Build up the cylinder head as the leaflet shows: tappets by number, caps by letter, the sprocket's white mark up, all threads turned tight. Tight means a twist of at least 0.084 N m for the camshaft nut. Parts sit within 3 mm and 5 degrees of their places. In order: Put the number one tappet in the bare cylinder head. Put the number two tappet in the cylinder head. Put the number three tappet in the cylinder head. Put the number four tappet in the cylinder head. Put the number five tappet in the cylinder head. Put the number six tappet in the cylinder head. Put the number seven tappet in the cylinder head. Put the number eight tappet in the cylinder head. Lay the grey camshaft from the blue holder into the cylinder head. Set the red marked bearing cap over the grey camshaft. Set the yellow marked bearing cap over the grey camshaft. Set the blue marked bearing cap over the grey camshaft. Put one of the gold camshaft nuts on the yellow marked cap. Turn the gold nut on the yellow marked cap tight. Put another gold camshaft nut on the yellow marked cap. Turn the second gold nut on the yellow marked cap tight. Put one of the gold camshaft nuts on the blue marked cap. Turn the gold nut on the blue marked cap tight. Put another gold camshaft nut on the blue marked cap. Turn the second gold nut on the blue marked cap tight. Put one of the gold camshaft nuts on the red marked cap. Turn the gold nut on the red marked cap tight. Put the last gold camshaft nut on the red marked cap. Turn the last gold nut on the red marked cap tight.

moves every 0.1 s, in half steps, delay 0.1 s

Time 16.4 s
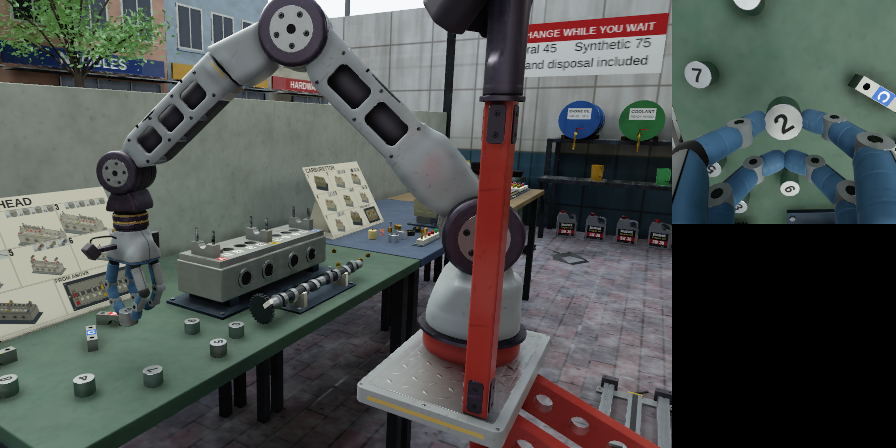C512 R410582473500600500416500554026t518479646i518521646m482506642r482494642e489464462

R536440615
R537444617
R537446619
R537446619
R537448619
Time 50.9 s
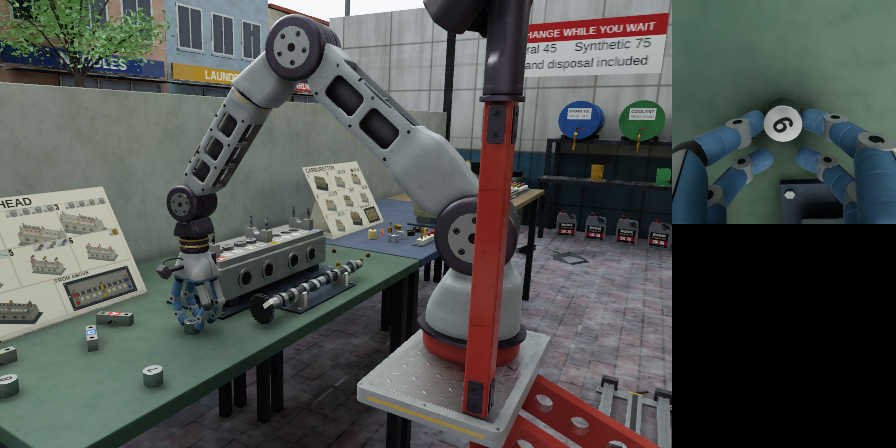C512 R427605501500600500416500555027t518478646i518521646m482513643r482488643e486471478

Rt500517494i500477492m500487495r500513495
R500498500t500518494
R500478500t500517494i500477491r500507498
R500452500i500476491
R500416500
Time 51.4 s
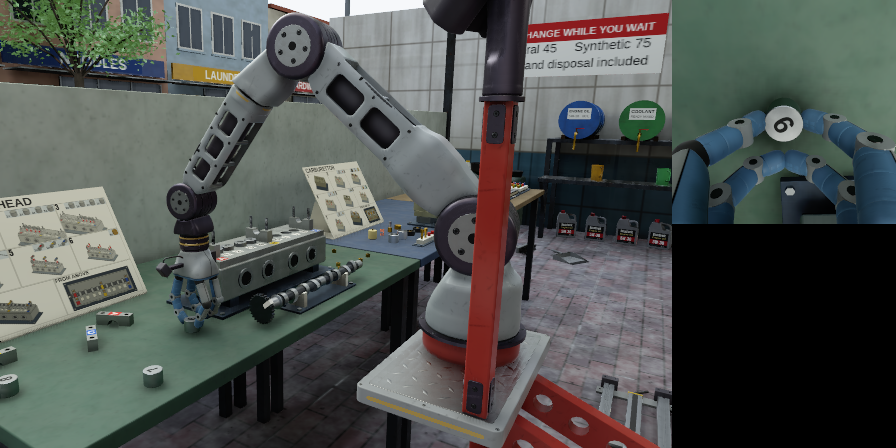C512 R427601501500600500416500555026t518480646i518521646m482506641r482494641e488469477

R500390500
R501370506
R503364512
R514374535
R523390562
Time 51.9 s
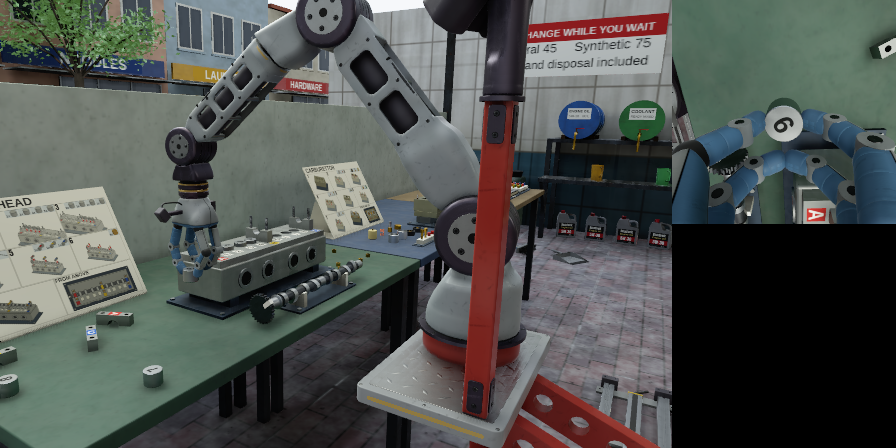C512 R428570503500600500416500555026t518479646i518521646m482506641r482494641e502457472

R532420593
R540442612
R546466628
R549478634
R547488636
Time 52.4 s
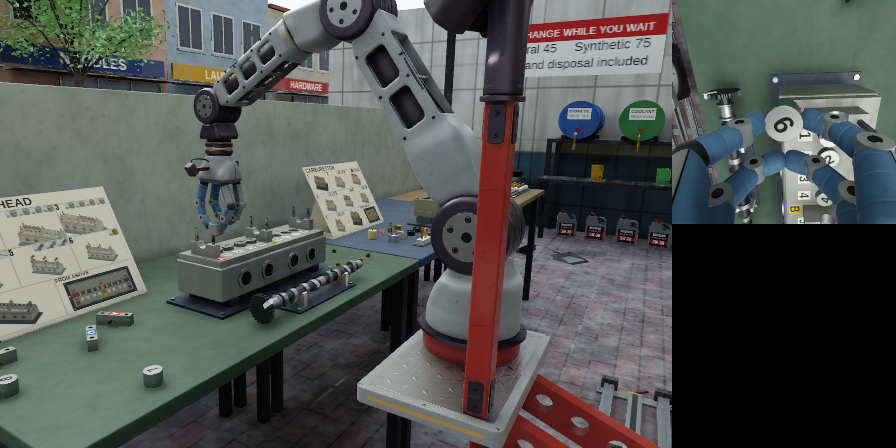C512 R438556532500600500416500555026t518480646i518521646m482506641r482494641e510455482

R547488634
R549488634
R549488634
R549490636
R547494634
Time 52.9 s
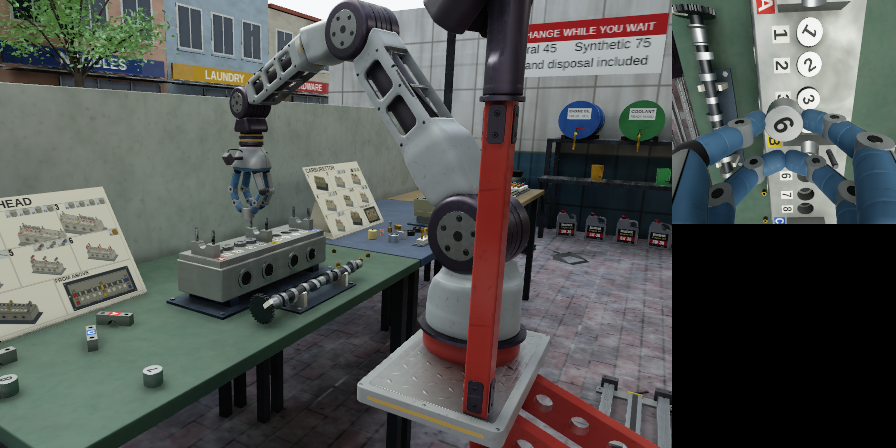C512 R451553565500600500416500555026t518480646i518521646m482506641r482494641e512463499

R546510630
R543530620
R535556597
R524576570
R512580539
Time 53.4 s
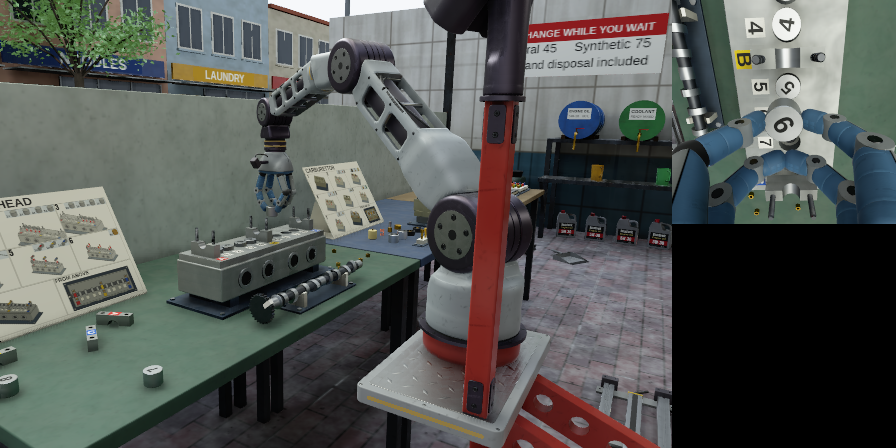C512 R460563592500600500416501555026t518480646i518521646m482506641r482494641e512477517

R506566517
R500538504
hold
R500502500
hold
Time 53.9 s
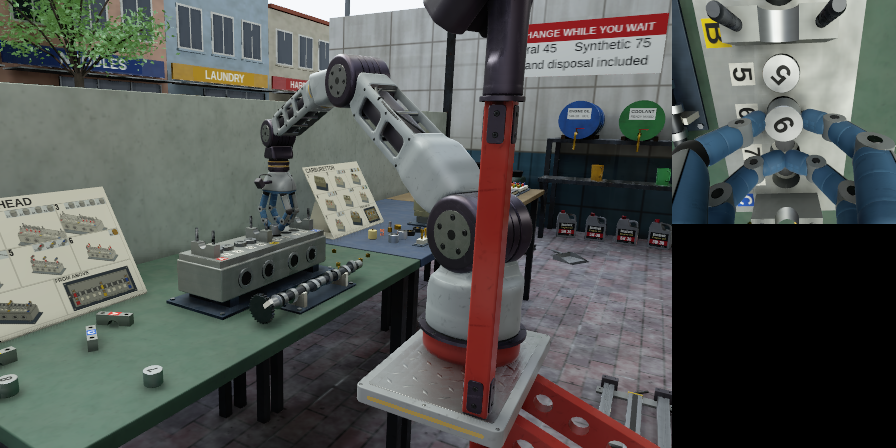C512 R461572595500600500416500555026t518480646i518521646m482506641r482494641e511481520

hold
R502502500
R502504500
R502508500
R500510498
R500512500
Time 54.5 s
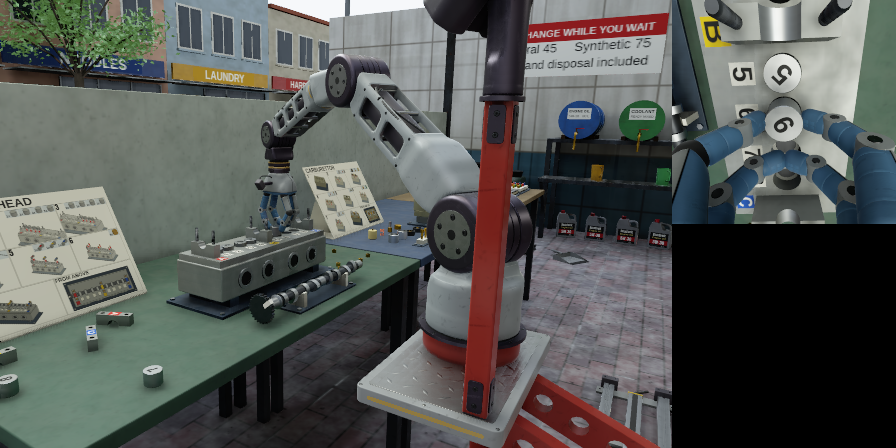C512 R461574595500600500416500555026t518480646i518521646m482506641r482494641e511481520

R498510500t500512496i500482494m500495498r500505498
R500510500t500504498i500493498m500498499r500502499
R500508500t500499500i500501500m500501500r500499500
R500506500
Ri500501500m500501500r500499500
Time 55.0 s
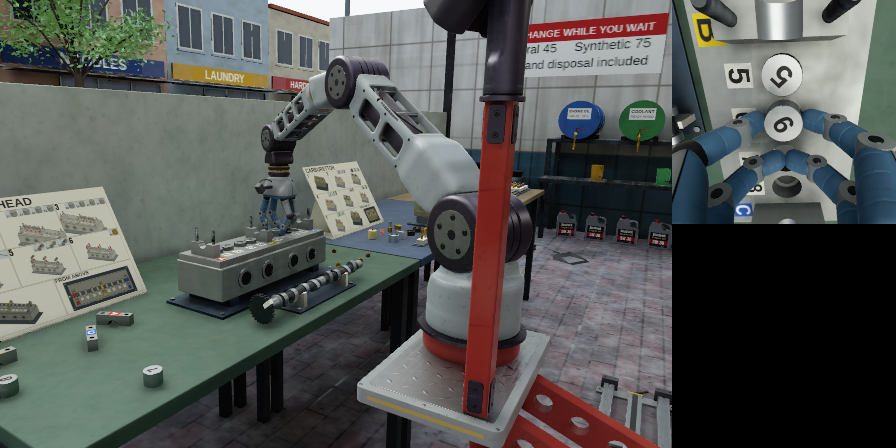C512 R461576595500600500416500555029t518478646i518523647m482508642r482493642e511482520

Rt500499500m500501500r500499500
Rt500497500i500502500m500503500r500497500
Rt500493500i500507500m500511502r500489502
Rt500492500i500509500m500517504r500482504
Rt500495500i500507500m500517504r500482504
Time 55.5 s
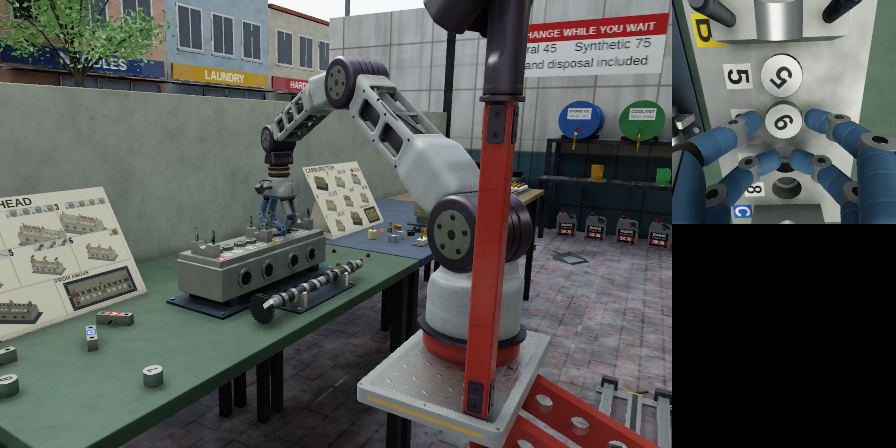C512 R461576595500600500416500555041t518471647i518528647m482517643r482484644e511482520

Rt500499500i500503500m500512503r500487503
Ri500501500m500507501
R500480498r500496501
R499448494
R493422477i500499500
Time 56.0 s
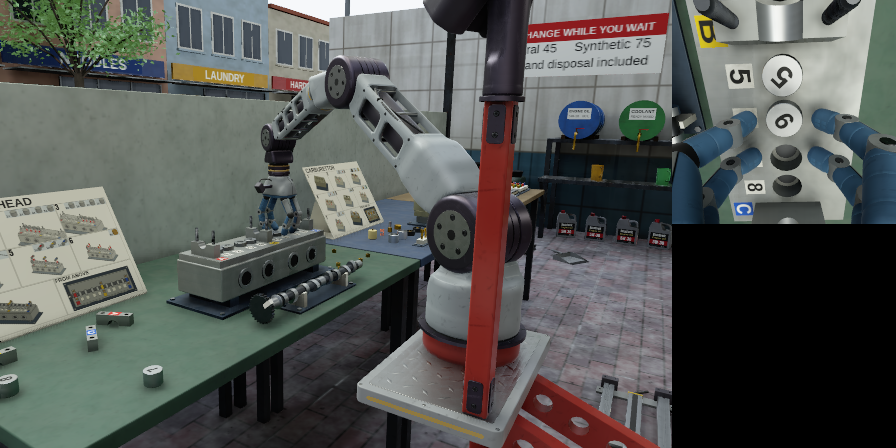C512 R461572594500600500416500555045t518470647i518531647m482529646r482471647e512480519

R487418451
R479434418
R474456390
R468482373
R467500365
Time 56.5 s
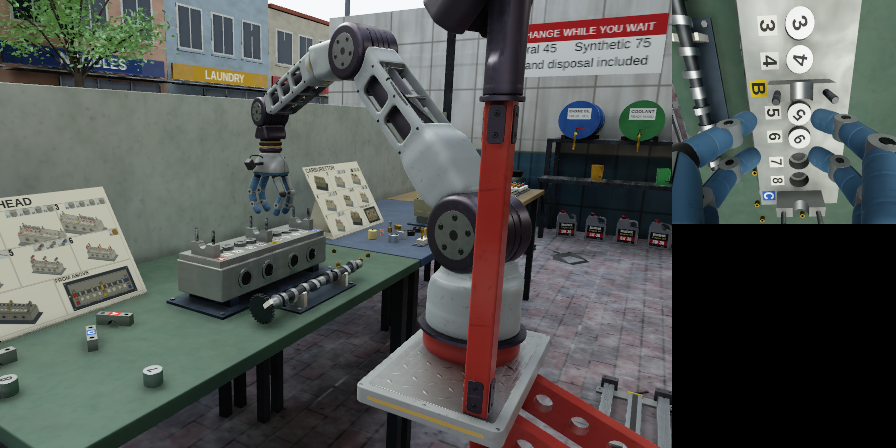C512 R456558573500600501416500555044t518470647i518531647m482530646r482470647e513465503

R467510363
R465514363
R465516363
R465516363
R467514363
